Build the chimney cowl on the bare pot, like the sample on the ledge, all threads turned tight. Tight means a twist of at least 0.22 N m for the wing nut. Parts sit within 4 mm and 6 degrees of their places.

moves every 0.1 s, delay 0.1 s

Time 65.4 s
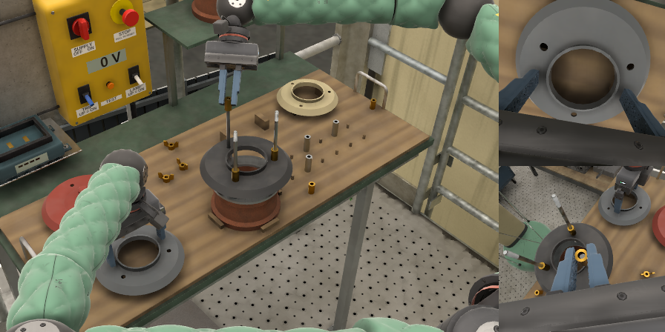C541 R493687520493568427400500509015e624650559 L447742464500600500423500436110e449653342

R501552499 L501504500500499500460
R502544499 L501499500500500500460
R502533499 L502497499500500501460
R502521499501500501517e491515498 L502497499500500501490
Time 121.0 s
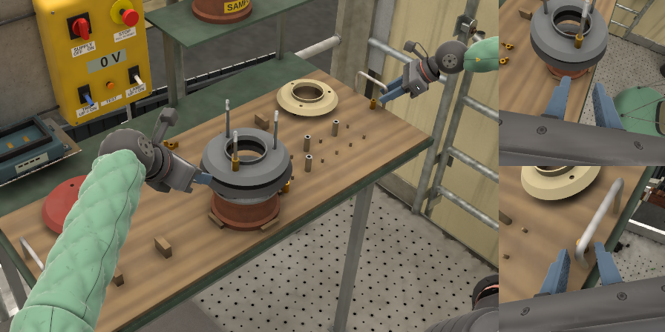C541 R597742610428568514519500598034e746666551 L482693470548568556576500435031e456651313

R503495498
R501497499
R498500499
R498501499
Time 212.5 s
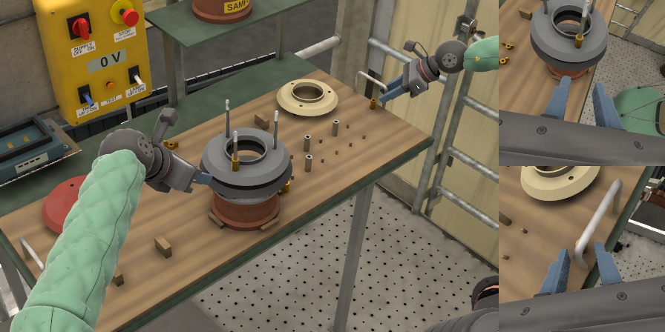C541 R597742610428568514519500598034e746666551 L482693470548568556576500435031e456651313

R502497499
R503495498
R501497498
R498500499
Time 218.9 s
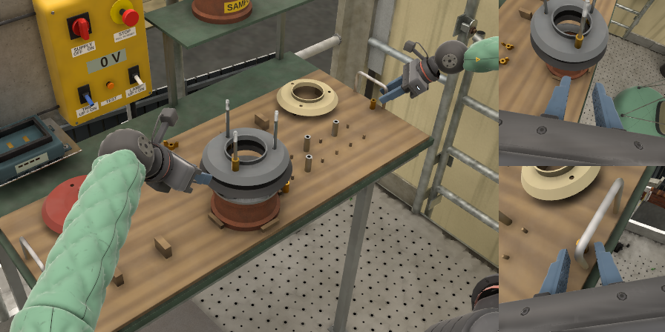C541 R597742610428568514519500598034e746666551 L482693471548568556576500435031e456651313

R503496499
R501497499
R498500499
hold
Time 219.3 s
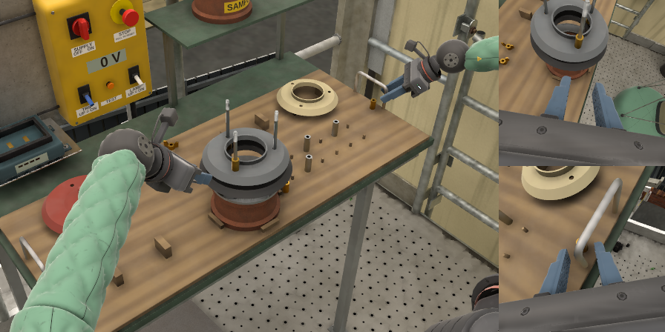C541 R597742610428568514519500598034e746666550 L482693470548568556576500435031e456651313

hold
R500498499
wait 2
R502496498
R503495498
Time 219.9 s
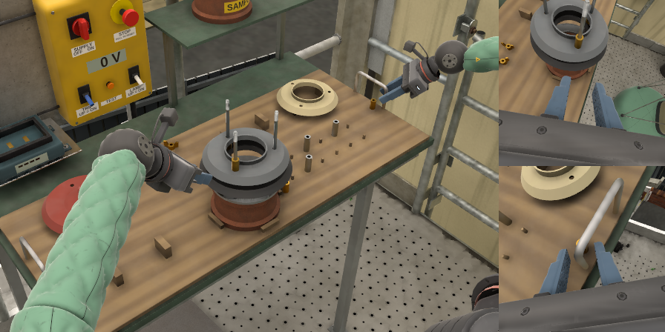C541 R597742610428568514519500598034e746666551 L482693470548568556576500435031e456651313

R501497499
R498500500
R498501499
R499500499
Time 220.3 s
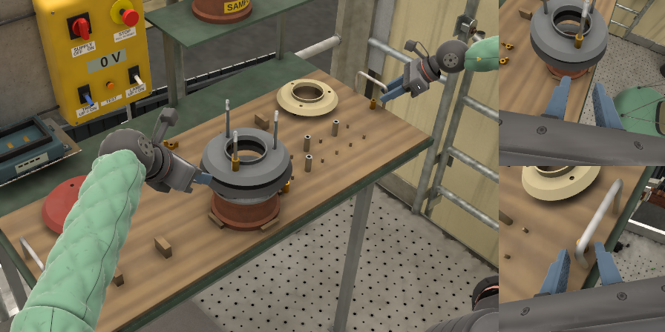C541 R597742610428568514519500598034e746666551 L482693470548568556576500435031e456651313

hold
hold
R502496498
R504495498
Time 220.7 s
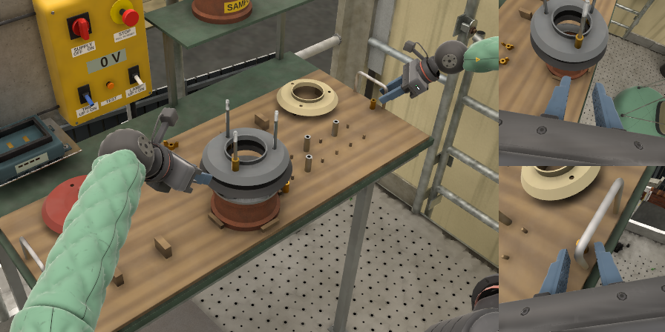C541 R597742610428568514519500598034e746666551 L482693470548568556576500435031e456651313

R502497499
R498500500
Re490497506
R499499499
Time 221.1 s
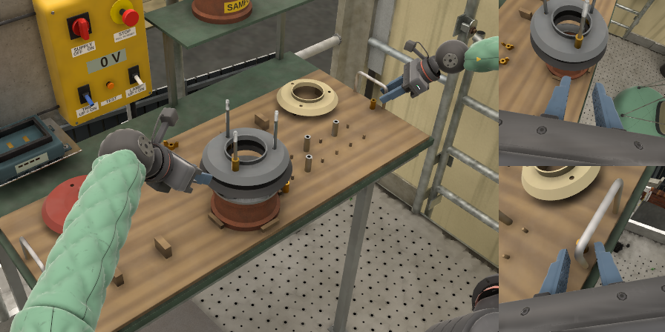C541 R597742610428568514519500598034e746666551 L482693470548568556576500435031e456651313

hold
hold
hold
hold
R502497499
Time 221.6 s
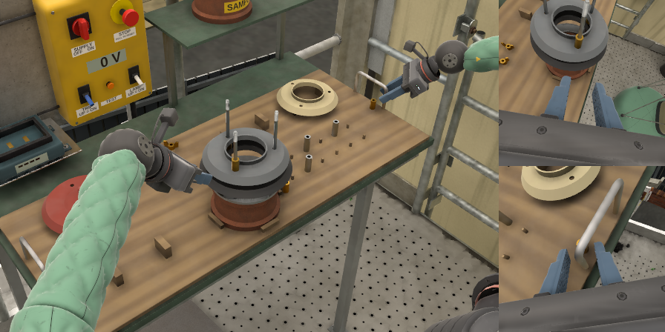C541 R597742610428568514519500598034e746666551 L482693470548568556576500435031e456651313

R503496499
R501498500
R498500500
hold
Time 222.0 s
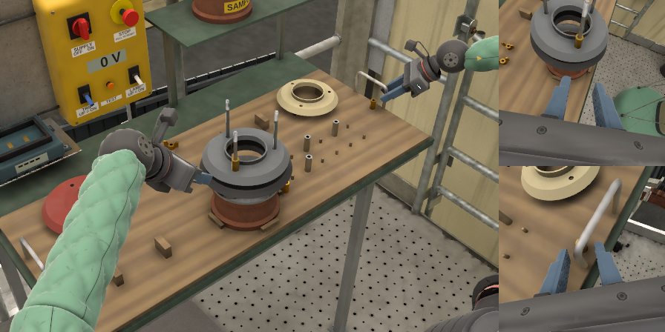C541 R597742610428568514519500598034e746666550 L482693470548568556576500435031e456651313

R499499499
hold
hold
R503497498
R504496498
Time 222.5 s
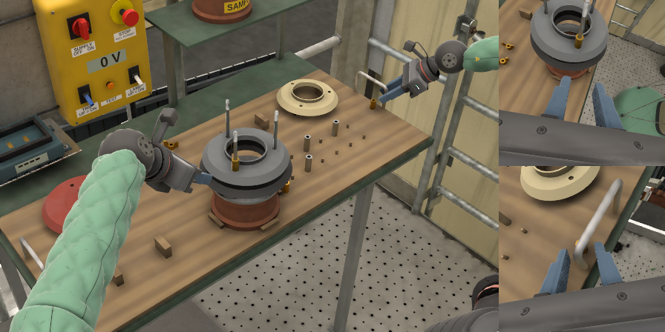C541 R597742610428568514519500598034e746666551 L482693471548568556576500435031e456651313

R501497499
R498500500
hold
R499499499
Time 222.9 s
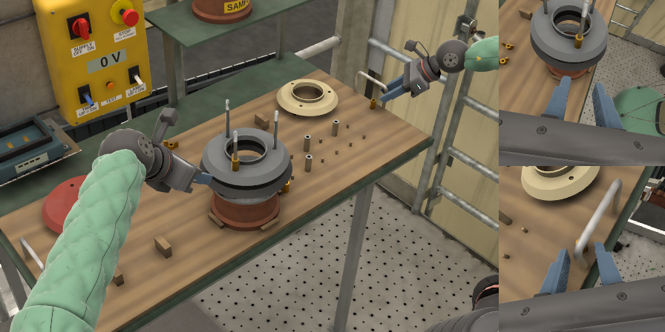C541 R597742610428568514519500598034e746666551 L482693470548568556576500435031e456651313

hold
hold
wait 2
R502497498
R503496498
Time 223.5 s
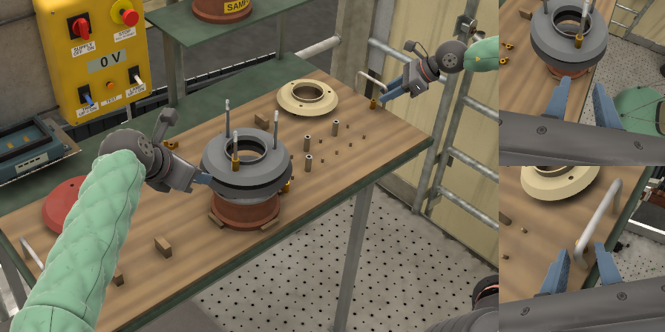C541 R597742610428568514519500598034e746666551 L482693470548568556576500435031e456651313

R501497498
R498500499
hold
hold
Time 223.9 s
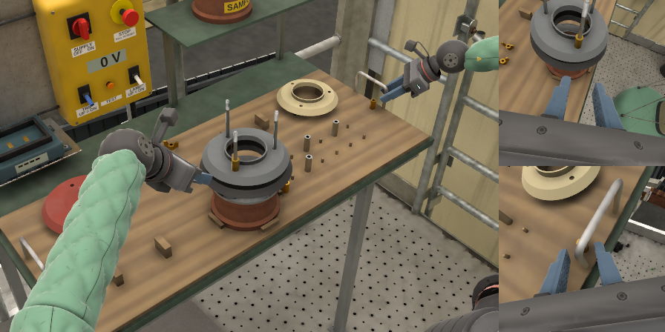C541 R597742610428568514519500598034e746666551 L482693470548568556576500435031e456651313

R500498499
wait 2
R502497498
R503496498
R501497498
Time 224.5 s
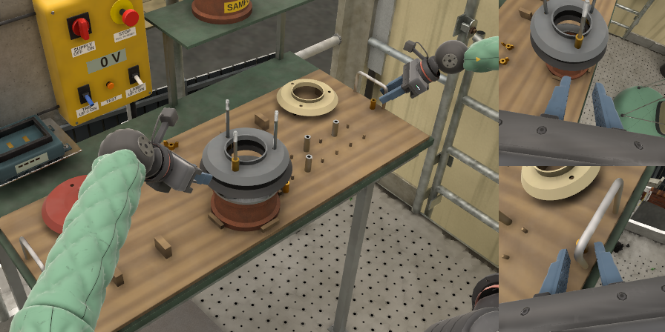C541 R597742610428568514519500598034e746666551 L482693471548568556576500435031e456651313

R498500499
hold
hold
R500498499
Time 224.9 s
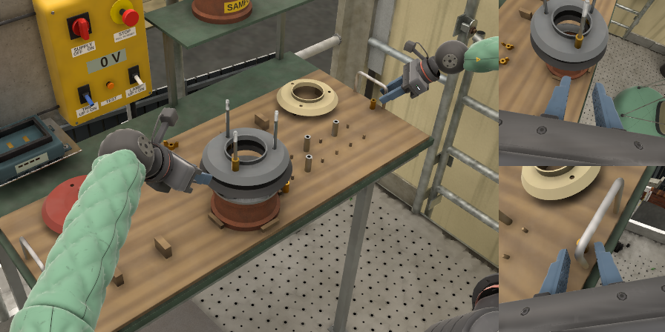C541 R597742610428568514519500598034e746666551 L482693470548568556576500435031e456651313

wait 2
R502496499
R503495499
R501497499
R498501499
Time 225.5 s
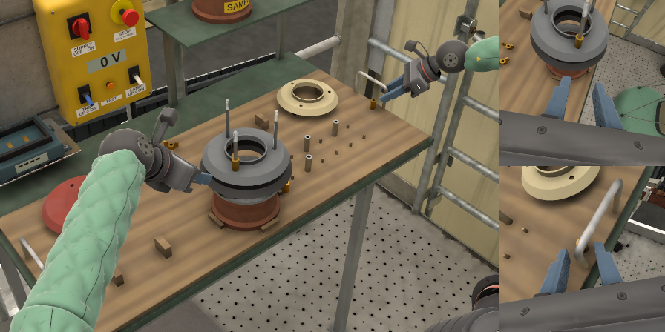C541 R598741610428568514519500598034e747666550 L482693471548568556576500435031e456651313

hold
hold
hold
hold
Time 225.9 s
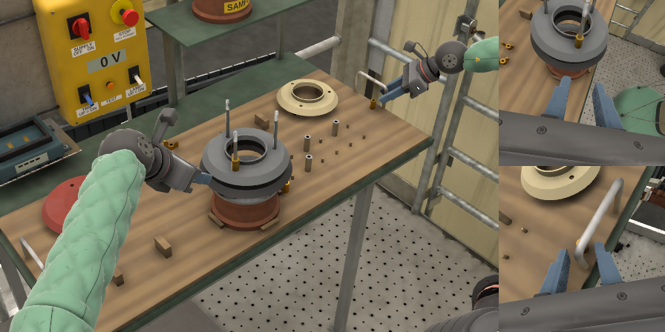C541 R597742610428568514519500598034e746666551 L482693471548568556576500435031e456651313

hold
R502496499
R503495499
R501498500
R498501500
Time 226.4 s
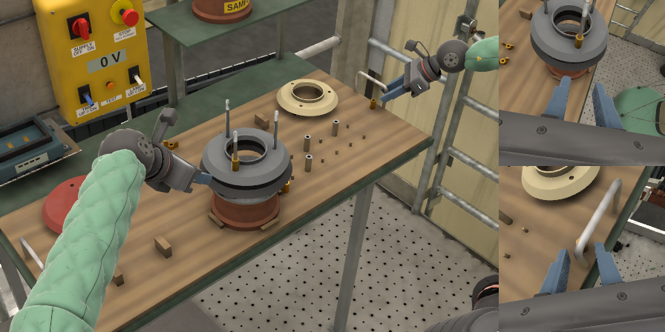C541 R598741610428568514519500598034e747666550 L482693471548568556576500435031e456651313

hold
R499499499
hold
hold
R502496498
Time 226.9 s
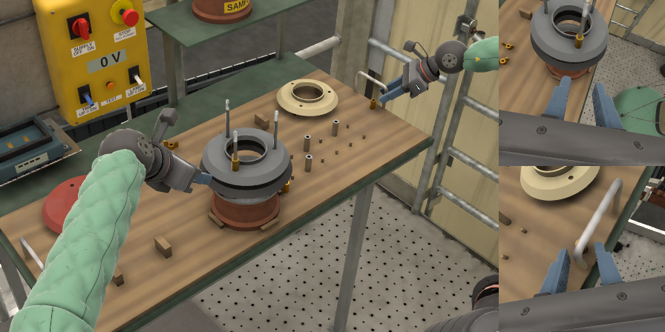C541 R597742610428568514519500598034e746666551 L482693471548568556576500435031e456651313

R503495498
R501497499
R498500500
R498501500
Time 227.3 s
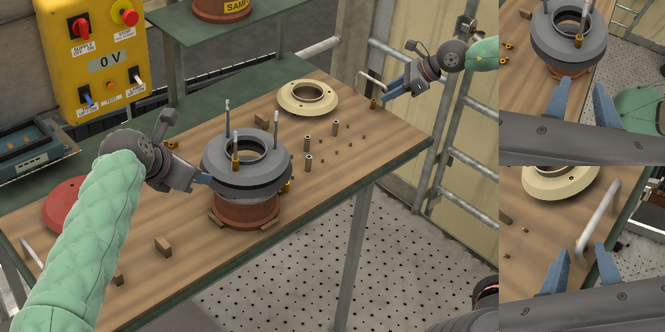C541 R598741610428568514519500598034e746666550 L482693470548568556576500435031e456651313

hold
hold
hold
hold
R502497498
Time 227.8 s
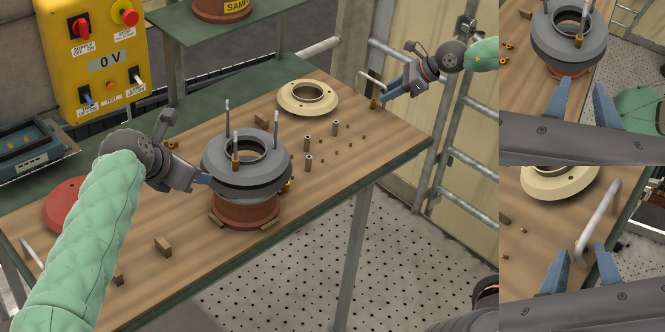C541 R597742610428568514519500598034e746666551 L482693470548568556576500435031e456651313

R503496498
R501497498
R497500499
hold
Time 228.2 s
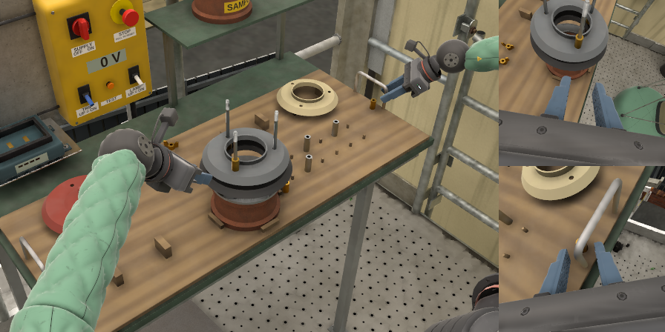C541 R597742610428568514519500598034e747666550 L482693470548568556576500435031e456651313

hold
hold
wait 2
R502497499
R503496499
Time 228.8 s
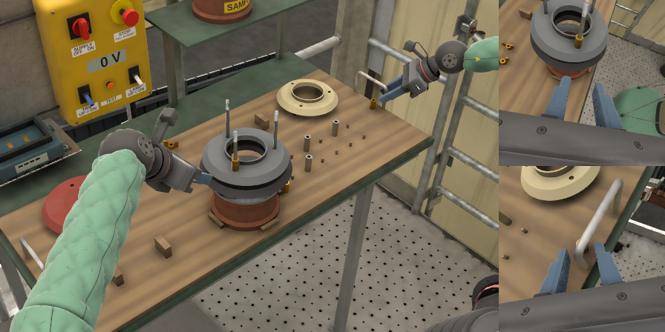C541 R597742610428568514519500598034e746666551 L482693470548568556576500435031e456651313

R501497499
R498500499e491497505
Re491495505
hold
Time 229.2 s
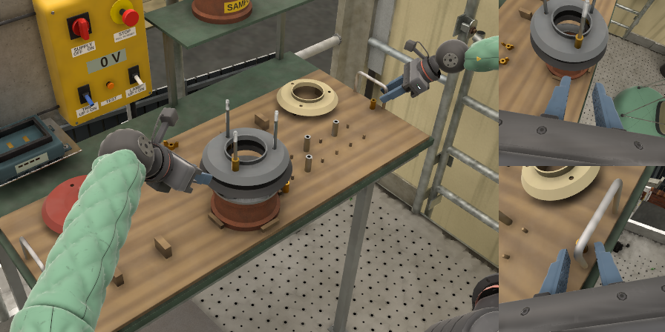C541 R597742610428568514519500598034e746666551 L482693470548568556576500435031e456651313

hold
hold
hold
hold
R502497499
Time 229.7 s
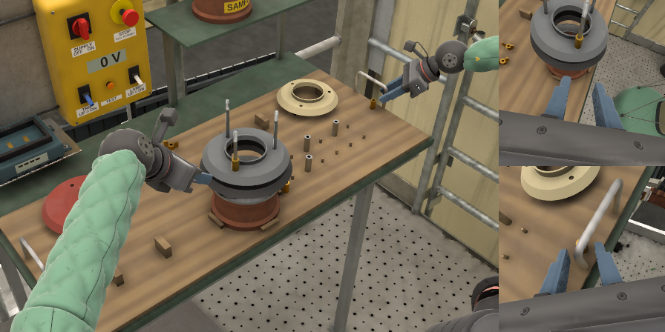C541 R597742610428568514519500598034e746665551 L482693470548568556576500435031e456651313

R503496498
R501498498
R498500498
R498500499
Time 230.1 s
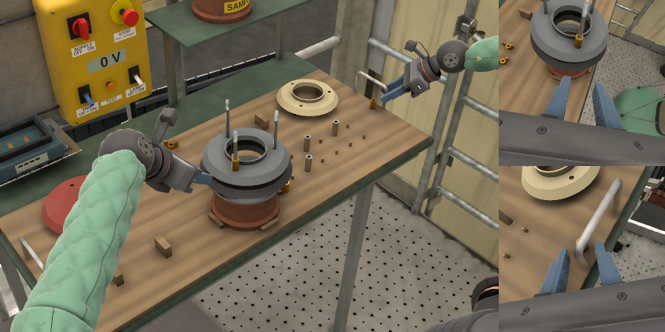C541 R597742610428568514519500598034e746665550 L482693470548568556576500435031e456651313

hold
hold
hold
R502497499
R503496499
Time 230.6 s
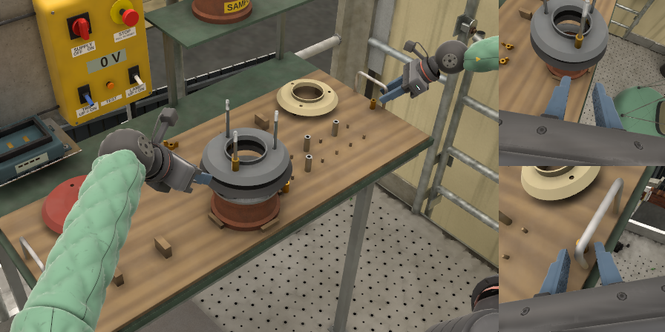C541 R597742610428568514519500598034e746665551 L482693470548568556576500435031e456651313

R501498500
R498500500
hold
R499499499
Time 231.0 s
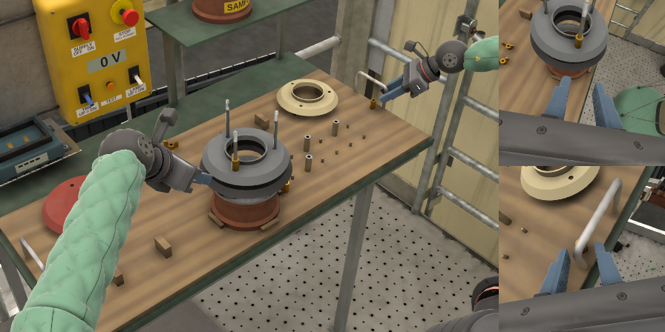C541 R597742610428568514519500598034e746665551 L482693470548568556576500435031e456651313

hold
hold
R502496498
R503495497
R501497497
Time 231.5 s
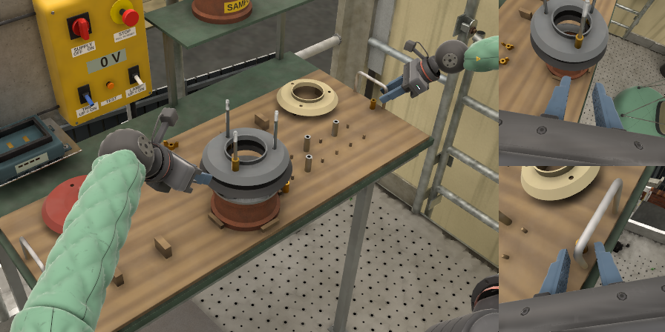C541 R597742610428568514519500598034e746665551 L482693471548568556576500435031e456651313

R498501499
hold
hold
hold
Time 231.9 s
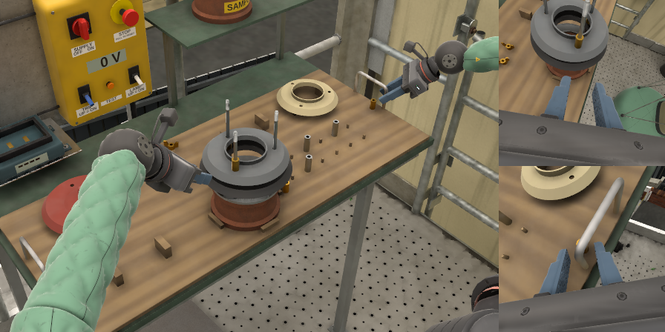C541 R597742610428568514519500598034e745665551 L482693471548568556576500435031e456651313

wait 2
R502496498
R503495498
R501497498
R498501499
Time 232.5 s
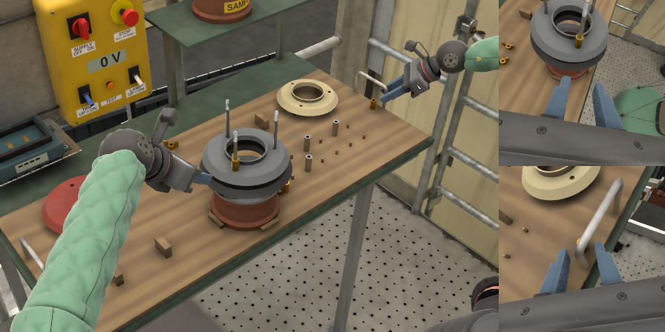C541 R597742610428568514519500598034e746666550 L482693471548568556576500435031e456651313

hold
hold
R500498499
hold
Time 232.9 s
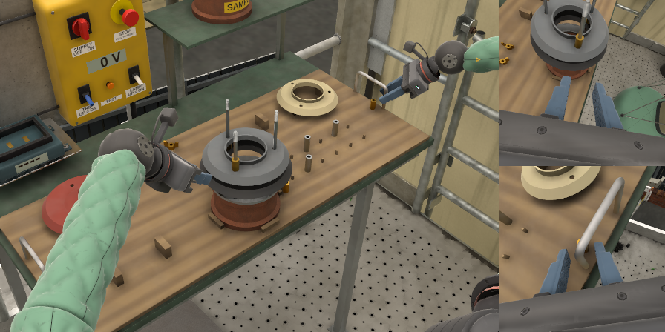C541 R597742610428568514519500598034e746666551 L482693471548568556576500435031e456651313

hold
R502496499
R503495500
R501497500
R498500500
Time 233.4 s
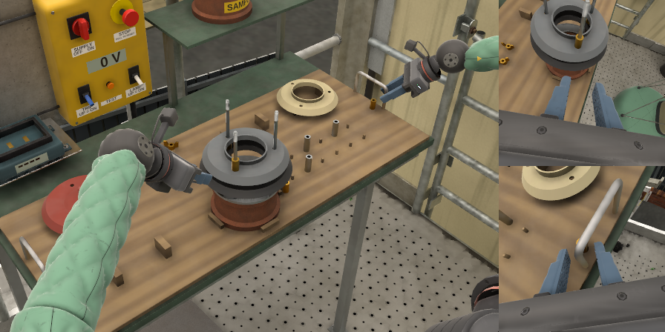C541 R598741610428568514519500598034e746666550 L482693470548568556576500435031e456651313

R498501500
hold
hold
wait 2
R501496498
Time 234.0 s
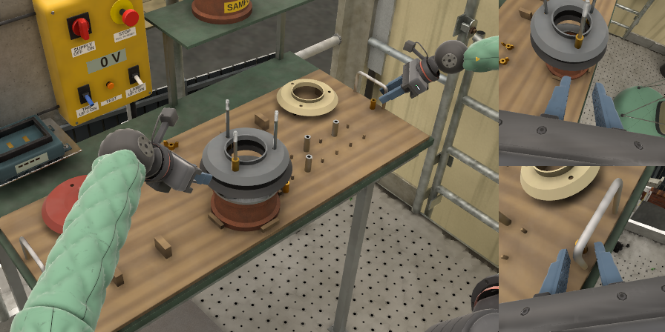C541 R597742610428568514519500598034e746666551 L482693471548568556576500435031e456651313

R502495497
R501497498
R499501499
R498501499
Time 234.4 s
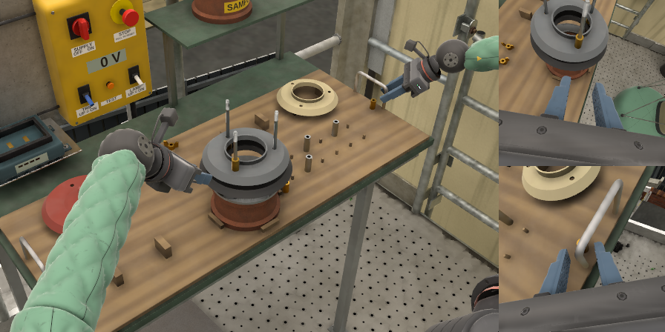C541 R597741610428568514519500598034e746666550 L482693470548568556576500435031e456651313

hold
hold
hold
hold
R502497499
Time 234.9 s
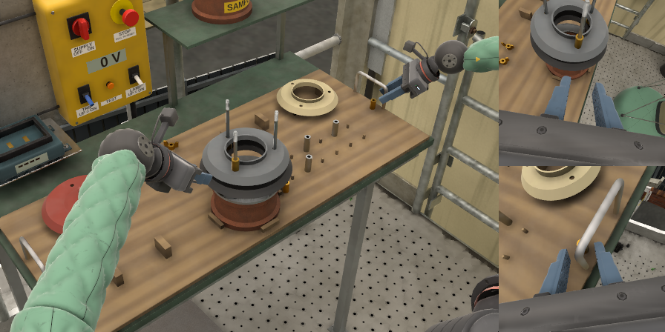C541 R597742610428568514519500598034e746666551 L482693470548568556576500435031e456651313

R503496500
R501497500
R499500500
R498501499
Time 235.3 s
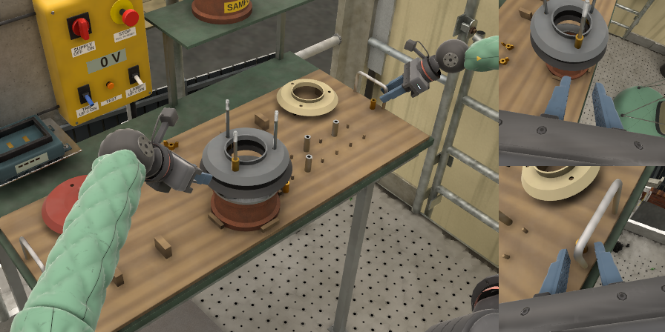C541 R597742610428568514519500598034e746666550 L482693470548568556576500435031e456651313

hold
R500498499
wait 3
R502497498
R503495498
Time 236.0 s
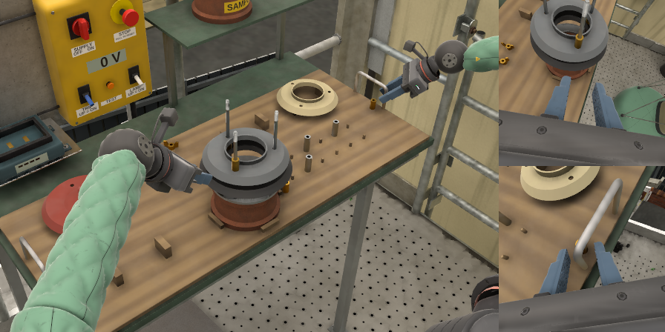C541 R597742610428568514519500598034e746666551 L482693470548568556576500435031e456651313

R501497499
R498500499
R498501499
hold
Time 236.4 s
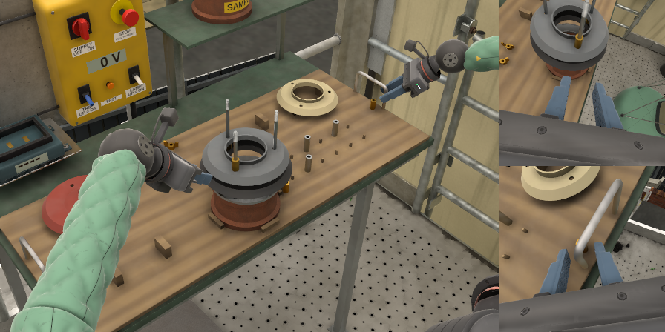C541 R597742610428568514519500598034e746666551 L482693470548568556576500435031e456651313

hold
hold
hold
R502497498
R503496498
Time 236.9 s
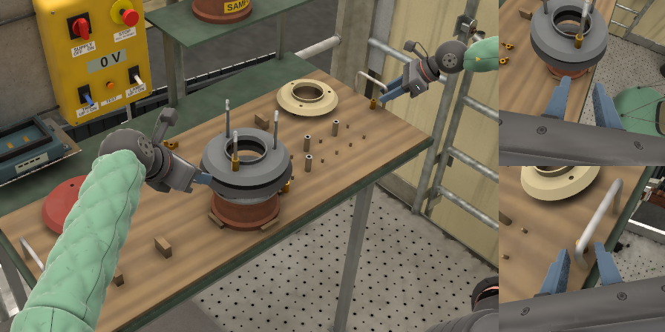C541 R597742610428568514519500598034e746666551 L482693470548568556576500435031e456651313

R501497498
R498500499
hold
R499499499
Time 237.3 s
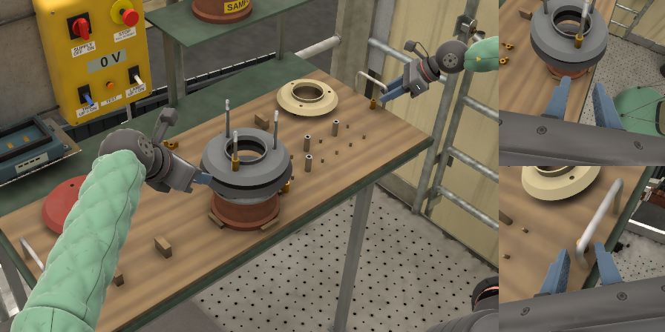C541 R597742610428568514519500598034e746666551 L482693470548568556576500435031e456651313

hold
hold
R502497499
R503496499
R501498499
